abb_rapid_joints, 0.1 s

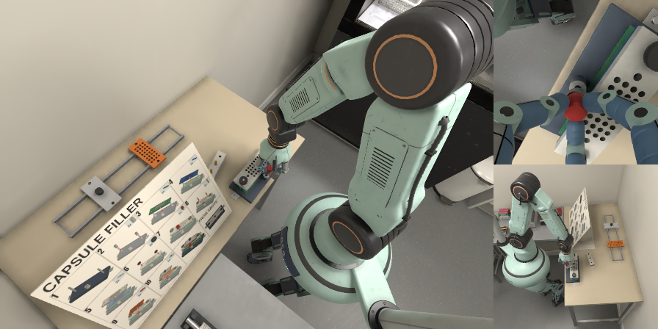R joints 65 12 144 10 25 -28, 103 -254 94, -4 5 -100, 68 -73 -6, 17, tips 0 -16 146, 14 8 146, -16 9 146. Torso joints 303. Base. Camera 335 93 812, -19 -45 -87, -98 17 13
MoveAbsJ [65.1,12.5,143.6,10.4,25.3,-27.8], vmax, fine, tool0;
g_MoveTo 16.7;
Set_thumb [0.0,-15.6,146.0];
Set_index [13.6,7.7,146.4];
Set_middle [-15.5,8.9,146.0];
Set_torso [302.5];
Set_base [0.0,0.0,0.0];

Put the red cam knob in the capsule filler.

MoveAbsJ [64.6,12.7,143.9,9.7,24.2,-26.7], vmax, fine, tool0;
g_MoveTo 1.9;
Set_thumb [0.0,-8.0,142.4];
Set_index [2.5,1.6,140.4];
Set_middle [-4.8,3.1,140.3];
Set_base [-0.1,0.0,0.0];
